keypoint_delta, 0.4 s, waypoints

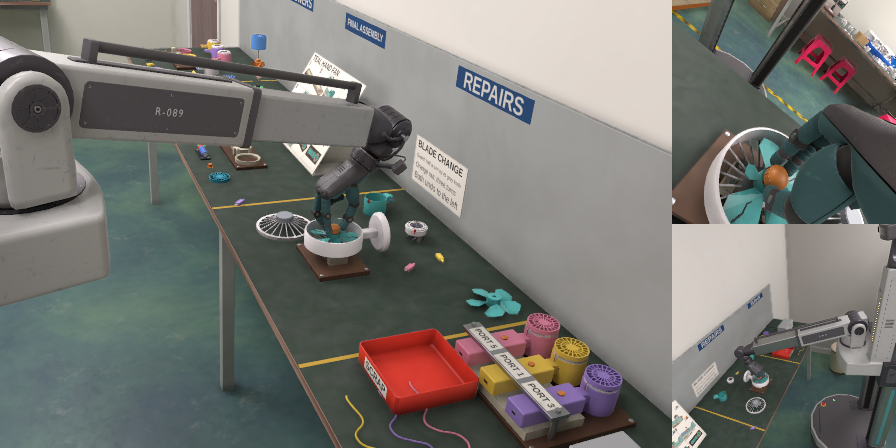R 40 627 1271, 0 100 0, -93 0 -37, 18, tips 15 30 122, 24 63 123, 6 63 123, -8 29 64, -17 31 57. Base. Camera 712, 3 44 90, 100 -7 0

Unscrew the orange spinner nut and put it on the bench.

R500500500509500481492500518t500496500i500505500m500504500r501500500l501500500 B500500500
